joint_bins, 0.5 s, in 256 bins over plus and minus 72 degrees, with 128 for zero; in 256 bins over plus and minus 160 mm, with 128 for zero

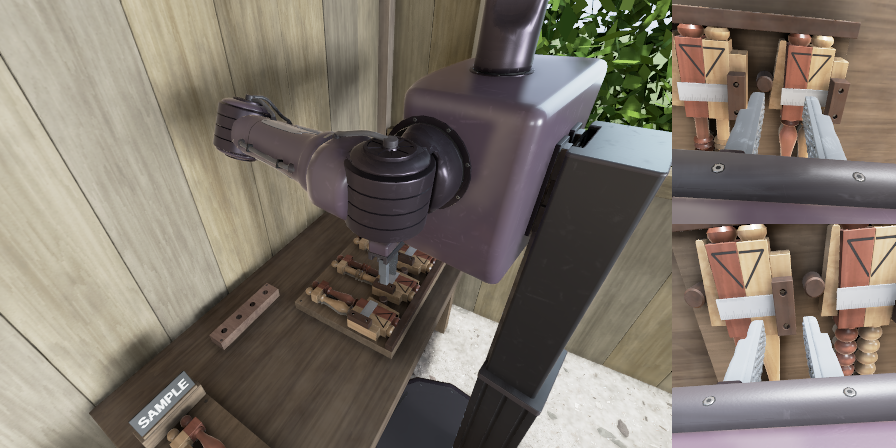R joints 64 77 -95 129 -69 -23 128, 289 -282 931, 0 1 -100, -17 99 1, 31. L joints 93 3 -114 127 -70 -6 -138, 207 18 969, -7 8 -99, -17 98 9, 31. Torso joints 850. Base. Camera -122 496 1546, 58 -56 -59, -72 -69 -6

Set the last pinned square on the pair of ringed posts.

128 128 128 128 128 128 128 71 130 130 130 134 126 129 132 185 128 128 128 128
